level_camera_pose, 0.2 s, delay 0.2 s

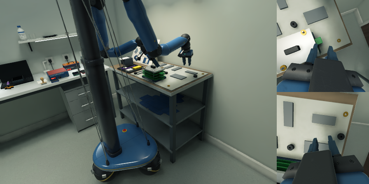R 376 399 1274, 18 95 26, 81 0 -59, 33. L 114 359 1189, 52 85 3, 6 0 -100, 33. Base. Camera 1296, -4 44 90, 100 10 0
R594600569518595526581500441033 L529590547552585503506500400033 B500500500

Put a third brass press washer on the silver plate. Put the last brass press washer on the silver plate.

R614604569525590535581500442033 L539598534552585502504500400033
